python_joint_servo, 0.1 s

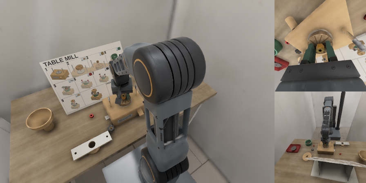R joints 4 7 124 0 48 -161, 412 -27 123, 0 0 -100, 39 92 0, 33. Torso joints 488. Base. Camera 7 127 662, 56 -33 -76, -51 -86 0
arm.servo_j([0.077, 0.131, 2.167, -0.003, 0.840, -2.812])
arm.gripper.move(0.033)
torso.move(0.488)
base.move(0.000, 0.000, 0.000)

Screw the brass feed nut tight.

arm.gripper.move(0.000)
